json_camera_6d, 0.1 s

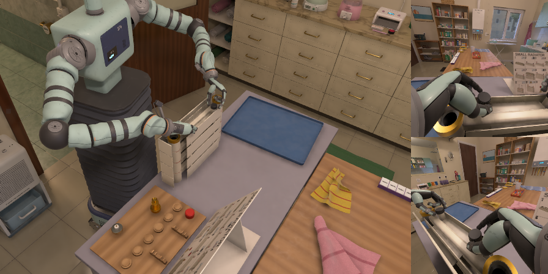R -64 -35 1290, 18 0 98, 96 22 -17, 19, tips 13 17 104, 13 62 105, 5 36 62. L 37 -133 1397, -28 96 -5, -94 -26 22, 19, tips 13 -17 104, 13 -62 105, 5 -36 62. Base. Camera 1968, 4 -72 -69
{"right": {"position": [-0.064, -0.035, 1.290], "rotation": [0.220, -0.975, -0.044, 0.959, 0.224, -0.174], "gripper": 0.019, "thumb": [0.013, 0.017, 0.104], "index": [0.013, 0.062, 0.105], "middle": [0.005, 0.036, 0.062]}, "left": {"position": [0.037, -0.133, 1.397], "rotation": [-0.199, -0.108, -0.974, -0.940, -0.261, 0.221], "gripper": 0.019, "thumb": [0.013, -0.017, 0.104], "index": [0.013, -0.062, 0.105], "middle": [0.005, -0.036, 0.062]}, "base": [0.000, 0.000, 0.000]}

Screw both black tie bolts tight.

{"right": {"position": [-0.064, -0.034, 1.290], "rotation": [0.214, -0.976, -0.044, 0.961, 0.219, -0.167], "gripper": 0.020, "thumb": [0.012, 0.017, 0.104], "index": [0.012, 0.061, 0.105], "middle": [0.005, 0.036, 0.062]}, "left": {"position": [0.037, -0.133, 1.397], "rotation": [-0.198, -0.108, -0.974, -0.941, -0.258, 0.220], "gripper": 0.019, "thumb": [0.013, -0.017, 0.104], "index": [0.013, -0.061, 0.105], "middle": [0.005, -0.037, 0.062]}, "base": [0.000, 0.000, 0.000]}
